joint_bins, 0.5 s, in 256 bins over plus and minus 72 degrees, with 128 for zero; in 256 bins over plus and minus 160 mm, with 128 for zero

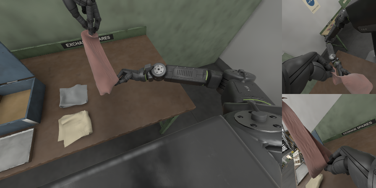R joints 48 54 -70 114 130 -17 14, 439 -18 158, -34 91 -22, 94 35 -2, 0, tips 12 36 105, 20 38 104, 5 41 106, -9 36 47, -18 35 42. L joints 128 23 -109 80 156 -74 -60, 461 4 384, 0 0 -100, 33 94 0, 0, tips 9 -36 104, 20 -39 105, 6 -43 106, -9 -36 47, -18 -35 43. Torso joints 689. Base. Head -20 58. Camera 119 -24 545, 50 -18 -85, -34 -94 0

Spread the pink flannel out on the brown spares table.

165 138 96 137 103 133 158 0 128 128 128 128 128 128 128 128 128 128 128 128 128 128 128 131 139 129 142 116 139 153 0 128 128 128 128 128 128 128 128 128 128 128 128 128 128 128 128 128 128 128 128 128
